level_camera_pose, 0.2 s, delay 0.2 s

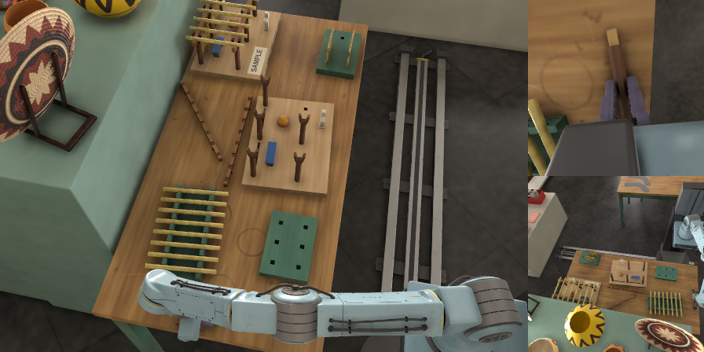R -145 1276 374, 50 87 -4, -6 -1 -100, 15. Base. Camera 1294, 0 85 53, 100 0 0
R464819343550587496494499400015 B500500500

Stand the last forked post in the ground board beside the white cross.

R464800344549587496494499400000
